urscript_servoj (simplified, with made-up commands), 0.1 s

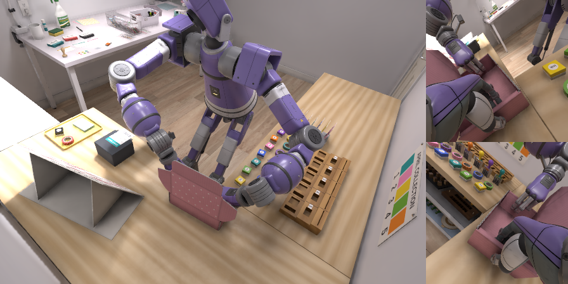R joints 109 8 -111 83 100 -40 -30, 434 124 35, 2 -12 -99, -14 98 -12, 3, tips 15 40 122, 24 59 124, 7 58 123, -11 44 56. L joints 46 62 -24 92 96 -82 -79, 415 330 43, -1 5 -100, -1 100 6, 26, tips 15 -31 125, 24 -72 125, 6 -71 126, -10 -40 66. Torso joints 422. Base. Camera 890 503 838, -63 -36 -69, -56 82 9
right: servoj([1.8999, 0.1346, -1.9292, 1.4498, 1.7413, -0.6983, -0.5190])
right: rq_move(246)
right: set_thumb([0.015, 0.040, 0.122])
right: set_index([0.024, 0.059, 0.124])
right: set_middle([0.007, 0.058, 0.123])
right: set_ring([-0.011, 0.044, 0.056])
left: servoj([0.7987, 1.0741, -0.4157, 1.5993, 1.6832, -1.4254, -1.3861])
left: rq_move(187)
left: set_thumb([0.015, -0.031, 0.125])
left: set_index([0.024, -0.072, 0.125])
left: set_middle([0.006, -0.071, 0.126])
left: set_ring([-0.010, -0.040, 0.066])
set_torso([0.422])
set_base([0.000, 0.000, 0.0000])

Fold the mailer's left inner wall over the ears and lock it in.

right: servoj([1.8992, 0.1335, -1.9298, 1.4474, 1.7419, -0.7025, -0.5257])
right: rq_move(255)
right: set_thumb([0.018, 0.075, 0.102])
right: set_index([0.020, 0.041, 0.115])
right: set_middle([0.006, 0.045, 0.116])
left: servoj([0.8209, 1.0935, -0.4591, 1.6340, 1.6399, -1.4038, -1.3456])
left: rq_move(205)
left: set_thumb([0.015, -0.034, 0.123])
left: set_index([0.023, -0.067, 0.124])
left: set_middle([0.006, -0.066, 0.124])
left: set_ring([-0.010, -0.040, 0.064])
set_torso([0.421])
set_base([0.000, 0.000, -0.0001])
